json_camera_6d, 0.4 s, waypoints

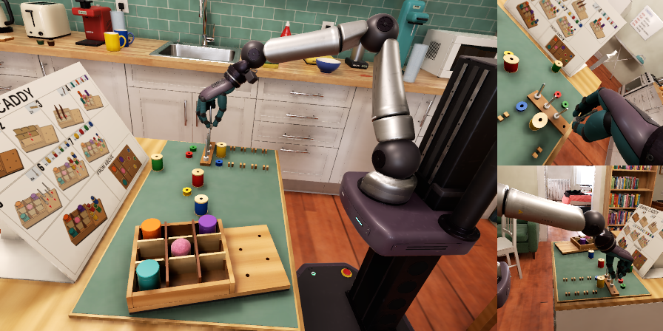R -116 -133 904, -12 85 52, -96 2 -27, 7, tips 16 36 124, 24 57 125, 6 57 125, -10 42 56, -22 42 51. Base. Camera 1310, 10 -85 -52
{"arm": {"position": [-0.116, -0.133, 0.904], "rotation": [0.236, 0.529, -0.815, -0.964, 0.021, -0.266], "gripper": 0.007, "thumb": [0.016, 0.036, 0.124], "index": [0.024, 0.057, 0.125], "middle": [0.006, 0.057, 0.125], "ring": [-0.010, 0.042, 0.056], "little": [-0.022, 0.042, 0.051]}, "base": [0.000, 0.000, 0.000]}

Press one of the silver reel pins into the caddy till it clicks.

{"arm": {"position": [-0.084, -0.124, 0.816], "rotation": [0.254, 0.527, -0.811, -0.959, 0.030, -0.281], "gripper": 0.000, "thumb": [0.017, 0.047, 0.120], "index": [0.023, 0.053, 0.124], "middle": [0.006, 0.052, 0.123], "ring": [-0.010, 0.041, 0.057], "little": [-0.021, 0.041, 0.051]}, "base": [0.000, 0.000, 0.000]}
